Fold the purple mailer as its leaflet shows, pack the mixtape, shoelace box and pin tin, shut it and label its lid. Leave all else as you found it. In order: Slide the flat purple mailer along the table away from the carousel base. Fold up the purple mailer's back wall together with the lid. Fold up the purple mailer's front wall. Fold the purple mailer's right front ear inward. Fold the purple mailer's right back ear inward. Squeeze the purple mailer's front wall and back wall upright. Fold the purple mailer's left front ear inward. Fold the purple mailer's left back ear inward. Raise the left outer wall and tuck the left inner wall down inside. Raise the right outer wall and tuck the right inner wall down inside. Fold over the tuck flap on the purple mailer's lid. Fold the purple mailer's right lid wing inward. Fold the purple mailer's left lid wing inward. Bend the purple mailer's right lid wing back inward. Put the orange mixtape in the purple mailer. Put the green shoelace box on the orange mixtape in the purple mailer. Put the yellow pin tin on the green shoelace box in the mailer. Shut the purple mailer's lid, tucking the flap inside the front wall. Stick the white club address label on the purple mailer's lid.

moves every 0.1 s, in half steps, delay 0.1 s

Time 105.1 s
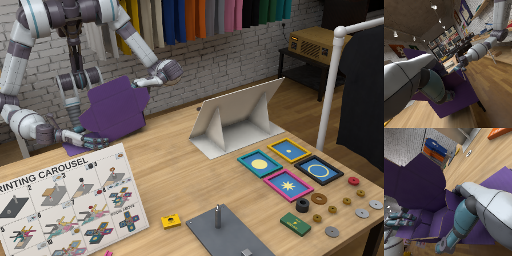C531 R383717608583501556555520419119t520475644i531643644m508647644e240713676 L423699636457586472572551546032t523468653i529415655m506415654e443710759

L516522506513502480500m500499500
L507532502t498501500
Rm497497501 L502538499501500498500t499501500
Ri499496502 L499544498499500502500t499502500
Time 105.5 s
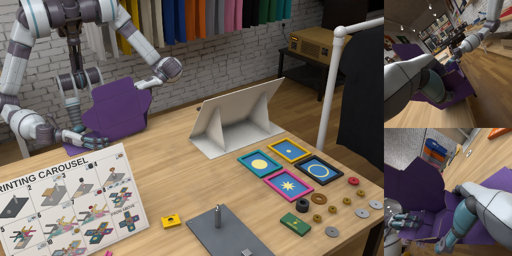C531 R383717608583501556555520419119t521475644i530641645m508647644e240713676 L425705637467592479578539549035t521469653i530414654m506414654e448706759

L499542496497500505500
L496532495
hold
hold
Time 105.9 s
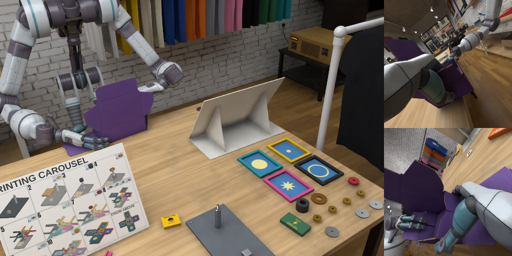C531 R383717608583501556555520419119t521475644i530641645m507646645e240713676 L425711637465591477577542548037t521471653i530414654m506414654e446708761

Rt499501500
Rt501500500i500498501m498498500 L499502498500498500500
Rt500499499i500501499m498501498 L507486504497496505500t500499500
Rt500498499 L518466511493492512500m500501500
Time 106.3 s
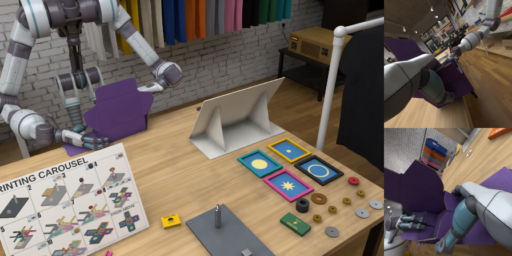C531 R383717608582501557555520419119t521475644i530641645m507646644e240713676 L426709637464590476576544548037t521471653i530414654m506414654e445708762

Rt499499499i500501498m498502498 L525456520488488516500i500503500m500503500
Rt498500499i500501498m498501498 L525458522485486519500t501495499i500502500m500501500
Rt499501499 L524462524484486523500t501488498i500506499m500503499
Rt500501499m498501499 L522464525482486524500t502482496i500508498m500504498
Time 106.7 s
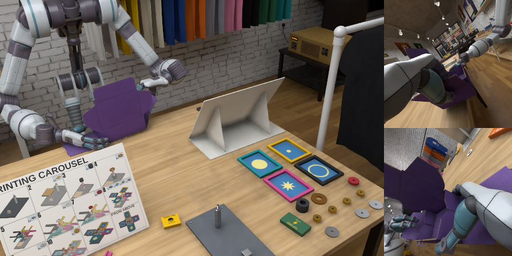C531 R383717608582501557556520420119t520474643i530643643m508647642e240713676 L430701641456583465566556550033t521469653i529416654m506415654e443710767

Ri499500500 L517470522478486525500t501487497
Rt502501500 L512476519476486526500t499507501i500497501m500499501
Ri500500501m498501500 L510482518475488528500t499513503
Rt503501500 L509484516474490526500t499514503
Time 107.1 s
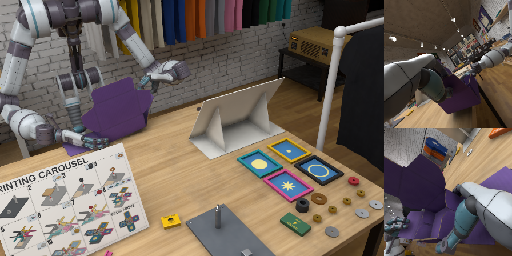C531 R383717608582501557556520420119t520476643i530645642m508648642e240713676 L433692646445563446546577544026t521465652i529418654m506417654e431718776

Rt503501500 L505492509484494517500t500508502
Ri500498501
Rm497501500
Rt502501501 Lt500499500
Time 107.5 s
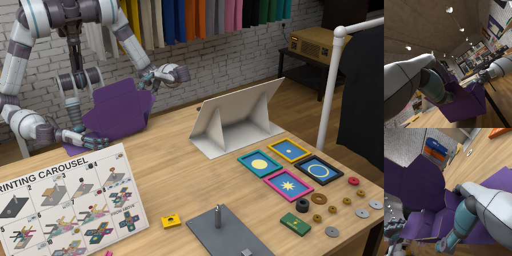C531 R383717608582501557556520419119t521477643i530645643m508648642e240713676 L433690647442555440539584539036t521473654i530417654m506417654e425720777

Ri500498502 Lt500497499
Lt500496499
Rt501502501 L503506497t500499499i500497500m500497500
Ri500497501 L506516500
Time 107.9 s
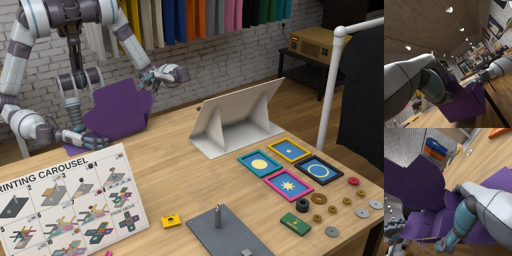C531 R383717608582501557556520419119t522477643i530645643m507648643e240713676 L433691647442555440539583539034t521471654i530416654m506416654e425720777

Rt501503501 L507524502
Ri500497501 L507528504t501500500
Rt500496500i500502499m498497502 L509528503
Rt499494500i500503499m498493505 L509524502t500499500
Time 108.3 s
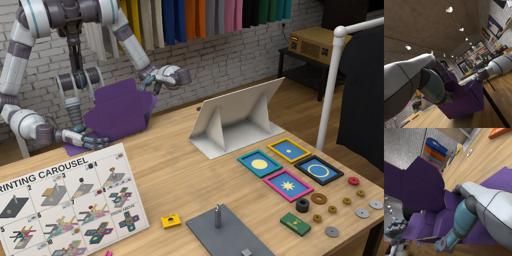C531 R383717608582501557556520419119t522477644i530644643m507648643e240713676 L435696649442555440539583539037t521472653i530414654m506414654e424721778

Rm498490507 L506516500
Rt500501501i499500500m498499500 L506508500
Rt501507503i499496502m498499498 L507500502t500498500
Rt501512505i500493503m498498498 L509492503
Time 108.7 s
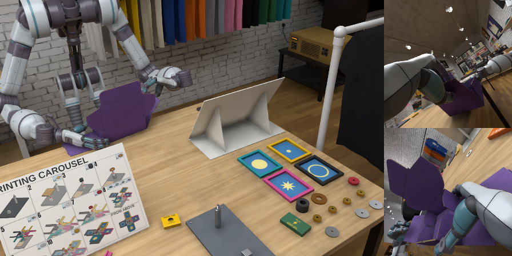C531 R383717608582501557555520419119t521472643i530646643m507645646e240713676 L436698649442555440539584539037t521471653i530414654m506414654e424721779

Rt501512505i500493503 L512488505498500501500
Rt500511504 L514488506
L514488506499500502500
Ri500497501 L514486506
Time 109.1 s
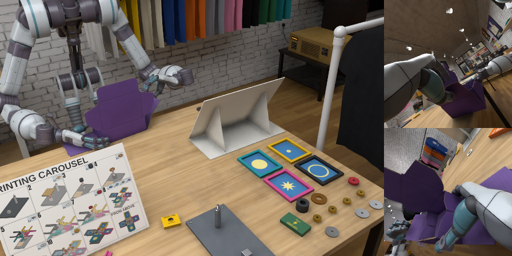C531 R383717608582501557556520420119t521478646i530642645m507646644e240713676 L439695651442554439538584538036t521470653i530414654m506414654e425720779

L512488505
Rm499496501
Lt500500499
Lt500501500
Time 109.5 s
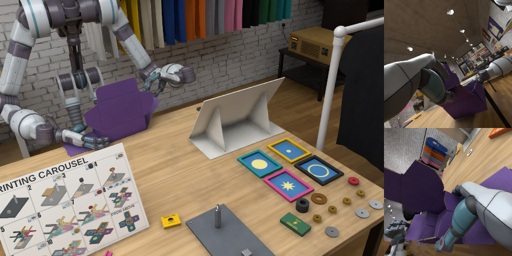C531 R383717608582501557556520420119t521478646i530641645m508646644e240713676 L440693652441554439538584538036t521470653i530414654m506414654e426720779

hold
hold
Rt500505502i500498501m499498501 L492496494499498502500t500499500
Rt500501500i500499500m500499500 L482492489
Rt499500500i500501500m500501500 L474488483
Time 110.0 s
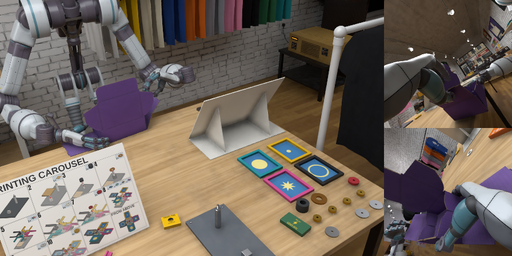C531 R383717608582501557556520419119t521478646i530641645m508646644e240713676 L439692651441553439537585538037t521471653i530414654m506414654e426720779

Rt498499500i500501499m500501499 L470484477498500501500
Rt500499500i500502499m499501499 L465486473
Rt505499499i500501498m499502498 L461488468500502500500
Rt501500499 L458490464
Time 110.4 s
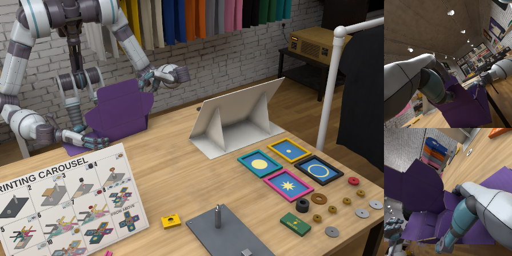C531 R383717608582501557556521420119t521476645i530644643m509647643e240713675 L431688646441552439537585537036t521471653i530414654m506414654e423721776

Rt503500499i499500499 L457496461500502500500i500501500m500502500
Rt500500499m498501499 L458506458504508499500t500499500i500499500m500501500
Rt497501500 L460516457507512496500t501494499i500503500m500502500
Rt496501500 L467526458508514491500t500493499
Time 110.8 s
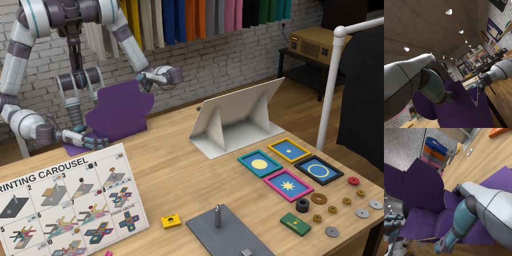C531 R383717608582501557556521420119t522475644i530644642m509649642e240713675 L421689638439555443540584537034t522469653i530414654m506415654e423721769

Ri500499501m498500499 L470528463509516489500t500493499i500504500
Rm497500499 L484520475508510491500t500494499i500504499m500502499
L495508491503504497500t500494499i500504499m500503499
Rt500501500 Lt499505501i500499500m500501500
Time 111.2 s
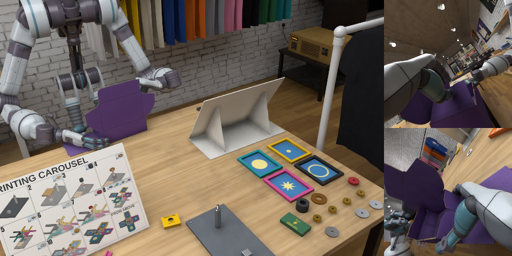C531 R383717608582501557556520420119t519475644i530645642m508648641e240713676 L417693634438561451548579538022t522461652i529420654m506417654e427719763

Ri499498501 L501502498t499508502i500497501m500499501
Lt499510502
Rt501501500m497500500 Lt500508502
Rt501501501i500497502 Lt500507501
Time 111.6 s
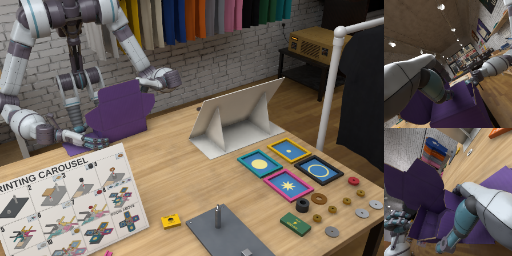C531 R383717608582501557556520420119t519476644i529645642m508648641e240713676 L417693634438561451548579537029t521466653i530417654m506417655e427719763

hold
Rt501500501
Ri500497501m497500500 L503506495505502494500
Rt502501501i500497501 L508512493512508484500
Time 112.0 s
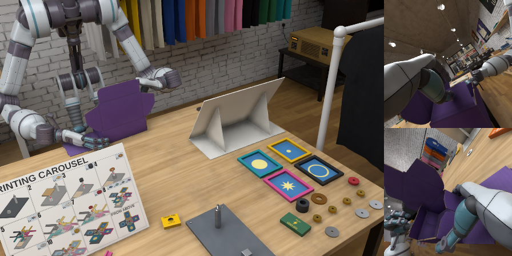C531 R383717608582501557556520420119t520475644i530644643m508648641e240713676 L417693634438562452549578538031t521469653i530417654m506417655e428719763

Ri500497501m497500501 L517518493517512474500t500505500i500498500m500499500
L519520494521514471500
L520516498523510470500m500499500
L521514502522506468500
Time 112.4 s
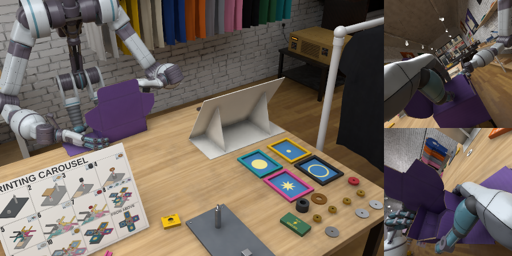C531 R383717608582501557556520419119t521475644i530643643m508649642e240713676 L421697634449580467567560543036t521472653i530415655m506416655e441711759

L521514506520504469500t500499500i500499500m500498500
L519516507517502472500
Rt501502500 L514524504513500480500t500498500
Rm497500499 L507536502t500498500
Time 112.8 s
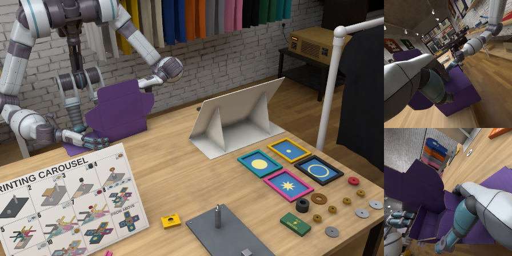C531 R383717608582501557556520419119t521476644i530643643m508649642e240713676 L426701636466592478578540548037t521471653i530414655m506414655e450704758

L502546499t500499500
L499550496497500503500
L496542495
Ri501498500m498500500 L498526494499500502500
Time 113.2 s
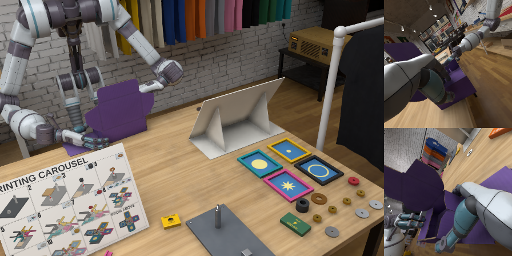C531 R383717608582501557556520419119t521476644i530643643m508648642e240713676 L426709636466591477578541548037t521470653i530414655m506413654e448706760

Lm500501500
Rt500501501 Lm500502500
L501504498
L500510494505500494500t500498500m500501500
Rt500502501 L500522487513500481500t500494499i500503499m500502499
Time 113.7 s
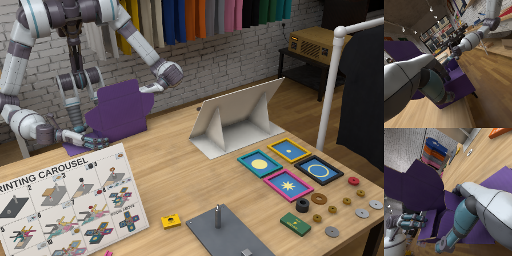C531 R383717608582501557556520420119t521476644i530643642m508649641e240713676 L426710636465591477578541548037t521470653i530413655m506413655e447706760

Ri500499501 L501530481514498471500t500494499i500504499
L502528479507498467500t500495499
L503522480496496466500
L505516482490496465500t500497500i500504500m500502500
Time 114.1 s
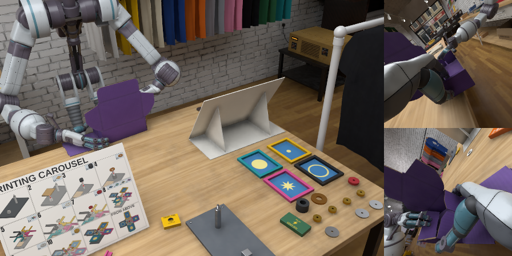C531 R383717608582501557556520420119t521476644i530644642m508649642e240713676 L426716633485597483584522550030t522464652i530414654m506414654e451703757

L506514484485496465500t500497500i500505500
Ri499499501 L505512482483496465500t500496499i500506499m500502500
L506514484484496467500t500495499i500507499m500503500e493508512
L506514486485496469500t500494499i500507499m500504500
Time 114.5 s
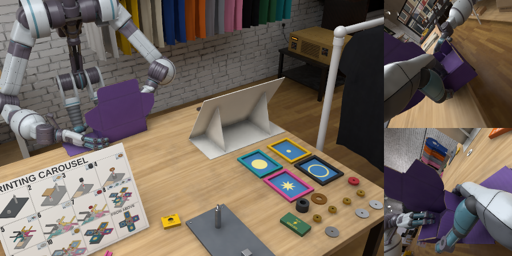C531 R383717608582501557556520420119t521476644i530644643m508649642e240713676 L428718629510596473585506552024t522461652i530417654m506416654e451704759

Ri500498501 L505514488486496473500
L508510493486498479500t500493498i500509498m500503499
Rm498499501 L513512496485498486500t500492498
Rt501502500 L514512498486500489500t500491498i499510498
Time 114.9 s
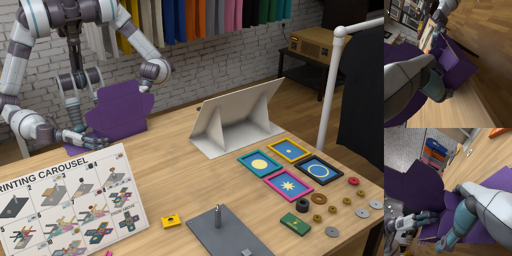C531 R383717608582500557556520419119t521477645i530644643m507649641e240714676 L429719628526590464585497553021t522460652i530417654m506419654e450705762

Ri500497501 L514510498489500493500t500491497i499512497m500503499
Rt501501500m498498501 L513510496494500495500t500490497m500504499
L513510496i500514497
Lt500489497
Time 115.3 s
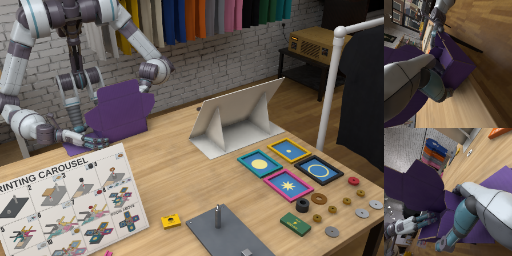C531 R383717608583500556555520419119t521478644i530645642m507650641e240714676 L429719627530585457585498553019t523458652i530417654m506420653e449706766

Rm498497501 Li500515497m500504499
Ri500496501 Lt500488496i499516496m500505498
Lt500487496
Rm498497501
Lt500485495i499518495m501506498
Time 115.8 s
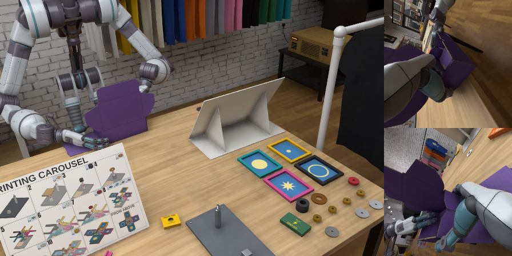C531 R383717608583500556555520419119t521478644i530644642m508649641e240714676 L430719627529585457585498553019t522458652i530417654m506420654e449706767

Rt500500501i500496502
Lt500484494i500519495
Rm498496501 Lt501483494m500506498
Rt500501500
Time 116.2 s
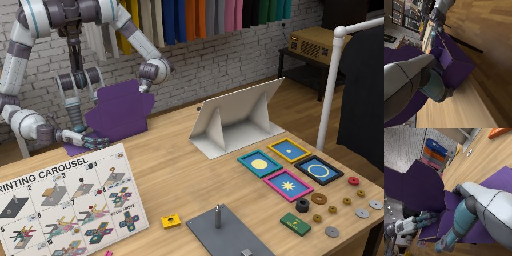C531 R383717608583500556555520419119t521477645i530644642m508649641e240714676 L430719627530585457585498553018t523457652i530417654m506420654e449706767

Lt500490497i499511497m500504499
L511510495499500496500t500499500i499501500m500501500
L508510493496500495500t500501500i499500500m500499500
L508508491496500495500i500499500
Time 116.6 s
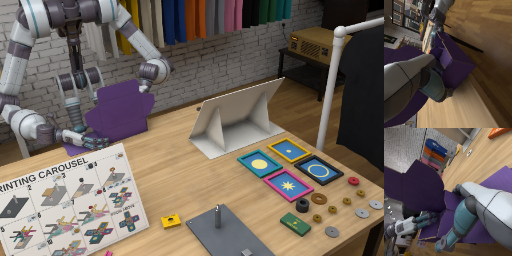C531 R384717608583500556555520419119t521477645i530644642m508649641e240714676 L430719627530584455585497553021t523458652i530415655m506419654e449706767

Rt499500500 L507508494497500497500t499497500i500506499m500502500
Ri499496502 L505504496497500497500t500487497i500513497m500506499
L504504499497500497500t502478492i500519494m500509497
L506504498497500497500i500519495
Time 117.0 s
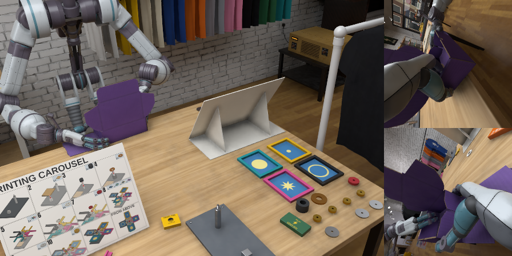C531 R384717608583500556555520419119t520477645i530644643m508648641e240714676 L430719627532582453585497552019t523457652i530416654m506420654e449706768

L506502498497500497500t502479492m500508497
Rm498497502 L504502499497500497500
L502502499496500499500t501481493
Rt501500500 L500502500496500499500m500505499
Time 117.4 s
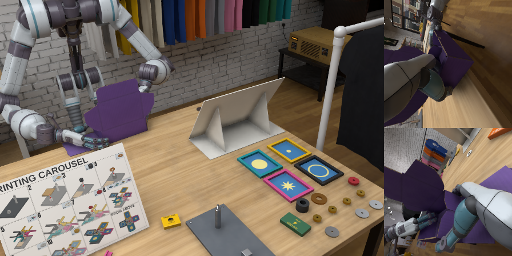C531 R384717608583500556555520419119t520477644i530643643m508648642e240714676 L431719627534580451585496553007t523452650i530425653m506425652e449706770

L498502499498500499500t502483494m500505499
Rt501501500m498497501
Lt502483494i499509497m501506498
Li499510497
Rm498497500 Lt502482493
Rt500501500i500497501
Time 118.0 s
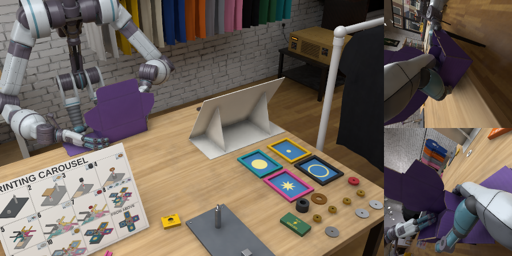C531 R384717608583500556555520419119t521477644i530643643m508648642e240714676 L432719627535579449585496553004t522450650i529426653m506426653e449706771

hold
L499504496495500497500
Rt500502501 L498512499487500491500
Ri499497501 L496518501482500489500
L494518502482500489500
